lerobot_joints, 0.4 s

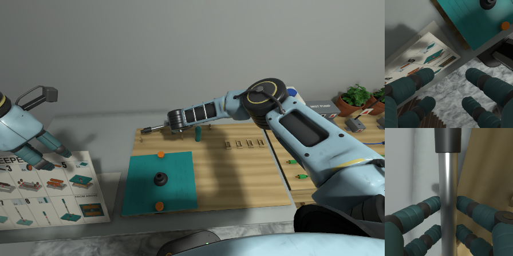R joints 82 10 -125 66 -130 42 87, 635 -67 72, 60 1 -80, -80 -4 -60, 11, tips 19 -14 130, 19 13 131, -19 13 131, -19 -14 130. L joints 129 66 -110 125 -69 94 -81, 374 238 372, 0 0 -100, -75 -67 0, 33, tips 19 25 131, 19 -23 130, -19 -23 130, -19 23 131. Torso joints 794. Base. Camera 127 -18 687, 59 -16 -79, -26 -97 0
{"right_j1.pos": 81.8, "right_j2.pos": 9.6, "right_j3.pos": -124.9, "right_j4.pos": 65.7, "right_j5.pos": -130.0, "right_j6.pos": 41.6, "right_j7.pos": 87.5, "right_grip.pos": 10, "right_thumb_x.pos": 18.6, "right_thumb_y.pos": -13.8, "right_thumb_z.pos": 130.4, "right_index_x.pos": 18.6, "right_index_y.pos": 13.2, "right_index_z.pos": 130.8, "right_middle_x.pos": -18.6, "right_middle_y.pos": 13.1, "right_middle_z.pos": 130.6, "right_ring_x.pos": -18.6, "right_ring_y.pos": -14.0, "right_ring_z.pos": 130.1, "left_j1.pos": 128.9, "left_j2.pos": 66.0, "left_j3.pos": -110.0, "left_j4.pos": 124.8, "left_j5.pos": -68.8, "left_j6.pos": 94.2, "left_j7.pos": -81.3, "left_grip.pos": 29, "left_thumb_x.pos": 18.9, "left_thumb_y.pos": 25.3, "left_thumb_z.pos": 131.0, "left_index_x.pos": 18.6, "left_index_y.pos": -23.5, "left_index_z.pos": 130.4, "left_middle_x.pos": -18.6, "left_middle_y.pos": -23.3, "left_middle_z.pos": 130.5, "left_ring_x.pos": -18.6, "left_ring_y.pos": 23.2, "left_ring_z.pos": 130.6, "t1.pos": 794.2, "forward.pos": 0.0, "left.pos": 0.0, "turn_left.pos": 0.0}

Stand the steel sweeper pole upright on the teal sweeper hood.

{"right_j1.pos": 90.5, "right_j2.pos": 32.3, "right_j3.pos": -122.4, "right_j4.pos": 99.1, "right_j5.pos": -150.1, "right_j6.pos": 28.1, "right_j7.pos": 61.3, "right_grip.pos": 0, "right_thumb_x.pos": 18.6, "right_thumb_y.pos": 11.1, "right_thumb_z.pos": 116.1, "right_index_x.pos": 18.6, "right_index_y.pos": -23.0, "right_index_z.pos": 107.0, "right_middle_x.pos": -18.6, "right_middle_y.pos": -22.7, "right_middle_z.pos": 106.9, "right_ring_x.pos": -18.6, "right_ring_y.pos": 19.7, "right_ring_z.pos": 107.9, "left_j1.pos": 139.2, "left_j2.pos": 56.0, "left_j3.pos": -110.0, "left_j4.pos": 116.2, "left_j5.pos": -57.2, "left_j6.pos": 98.0, "left_j7.pos": -23.7, "left_grip.pos": 33, "left_thumb_x.pos": 18.9, "left_thumb_y.pos": 26.7, "left_thumb_z.pos": 131.3, "left_index_x.pos": 18.6, "left_index_y.pos": -26.8, "left_index_z.pos": 131.0, "left_middle_x.pos": -18.6, "left_middle_y.pos": -27.1, "left_middle_z.pos": 131.0, "left_ring_x.pos": -18.6, "left_ring_y.pos": 27.0, "left_ring_z.pos": 131.3, "t1.pos": 793.7, "forward.pos": 0.0, "left.pos": 0.1, "turn_left.pos": 0.0}
